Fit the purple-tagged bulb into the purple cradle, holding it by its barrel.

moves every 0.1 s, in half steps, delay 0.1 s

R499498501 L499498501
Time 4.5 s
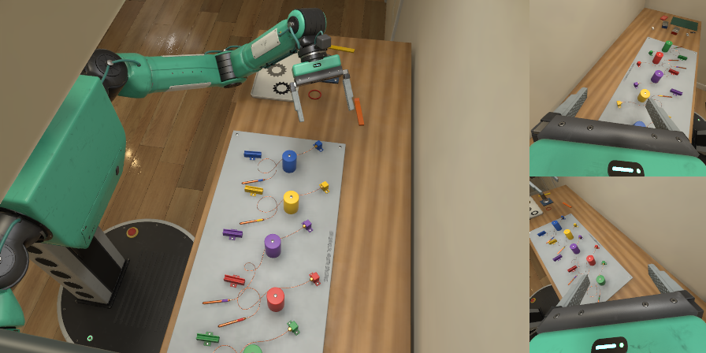C556 R482672272560565547570485430110e383701231 L528693423520561424402511483110e462724503

R499494501 L499494501
R499482501e504484501 L499482501e501484499
R497466500e501468501 L499466501e500468497
R496450501e504456501 L496452501e501456499
R497444503e513454501 L496444501e506452497
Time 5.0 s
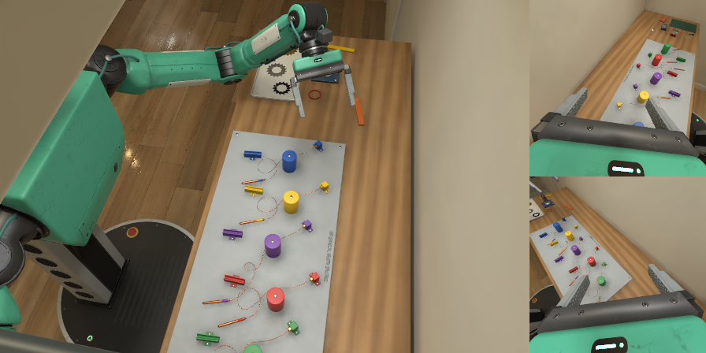C556 R482667272560565547570485430110e383697231 L529688423520561424402510483110e463720503

R499450501e510458501 L499450501e506454497
R499458501e504462501 L499458501e501460499
R497460500e504462501 L499460501e501462499
R496460501e504464501 L499460501e501462499
R497462503e501464501 L499462501e500464497
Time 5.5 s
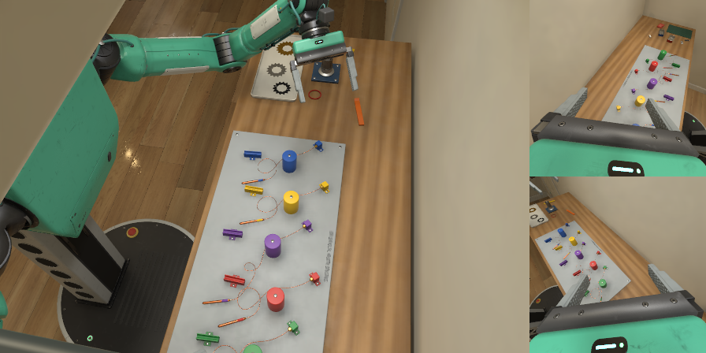C556 R482655272560565547570485430110e384685231 L529676423520561424402510483110e463708503

R499462501e501462501 L496462501e500462497
R499466501e499462501 L496466501e497464500
R499478501e497474500 L499478501e497476500
Re501492501 L499492501
hold
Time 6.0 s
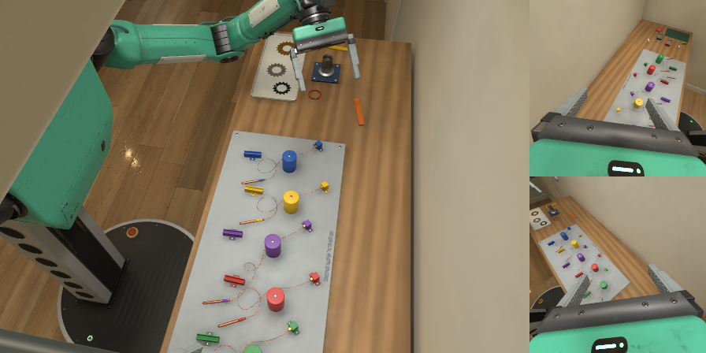C556 R482647272560565547570485430110e383676231 L528668423520561424402511483110e462699503

hold
R496496501
hold
L489500492500498500500
L474506475500492500500
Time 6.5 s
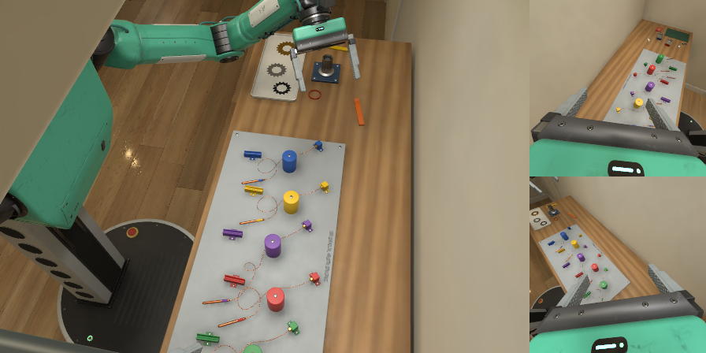C556 R482647272560565547570485430110e383676231 L528668423520561424402510483110e462699503

L457514455500488500500
L440518438501484501500
L432522427500480503500e493530482
L430524425499478501500e497532472
L432526427500478503500
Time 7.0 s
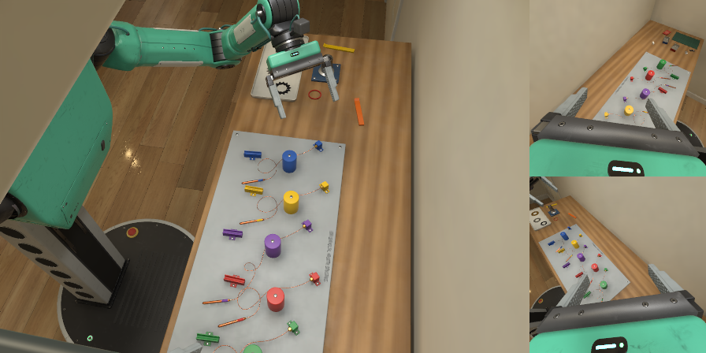C556 R481647272560565547570485430110e383676231 L515673408530562428405509469110e460704502

L432526427500478503500
L432526427499478501494
L432528427499478501500
L432530427500476503494e517530424
L433530428500476503500e518532411
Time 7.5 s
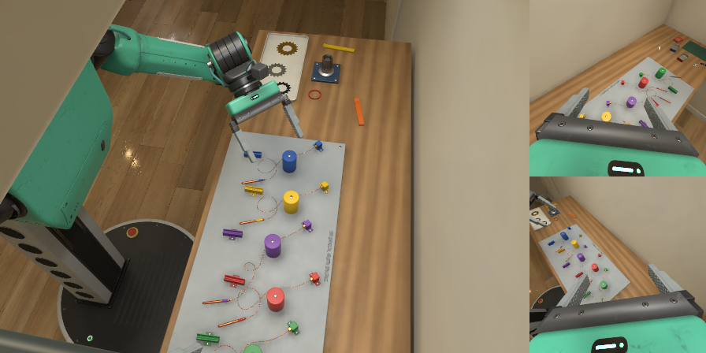C556 R482647272560565547570485430110e383676231 L497681387544563435414508450098e462711490

R499498501 L433532428500476503492
L433532428500474503500e521512411
L433534428500474503490e534482423
L435536430500474503500e544462428
L437538432499472504488e545454418
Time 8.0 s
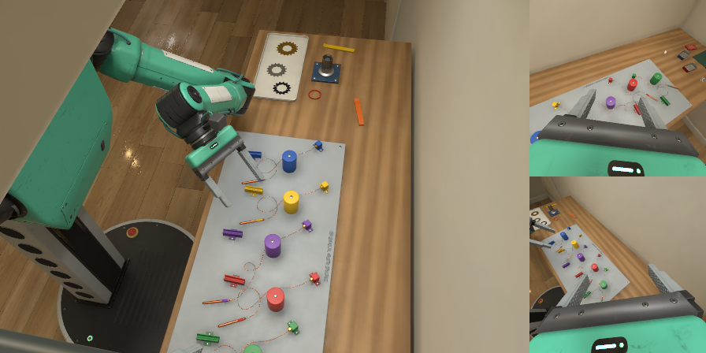C556 R482648272560565547570485430110e383676231 L479691367556564448428506430080e468715467

L436540431499470504500e542450404
L436544431499470504486e532450391
L439548434499468504500e521452385
L439552434499466504487e524424377
L442554437499466504500e529372371
